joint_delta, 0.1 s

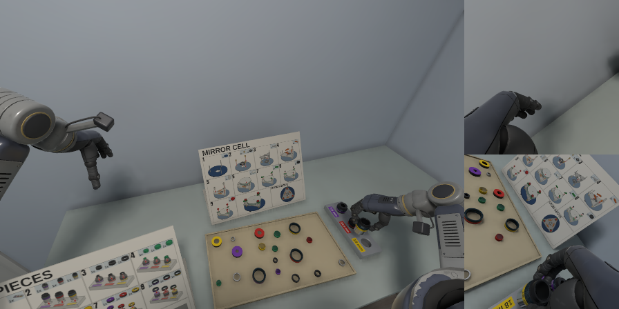R joints 90 48 -52 69 72 -89 -71, 381 -537 117, 0 0 -100, 84 54 0, 29, tips 16 24 124, 24 68 125, 7 68 125, -10 43 56, -22 42 51. L joints 39 77 -52 92 51 -98 34, 567 209 365, 0 0 -100, -100 0 0, 96, tips 15 12 123, 21 -106 124, 4 -106 125, -13 -107 122, -28 -104 102. Torso joints 684. Base. Camera 117 -22 717, 76 -19 -63, -24 -97 0

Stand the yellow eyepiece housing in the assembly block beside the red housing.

R514506507450503497443486t502521495i498491498m500490496r500500500l501499501 L500500500499500500500500 B500500500
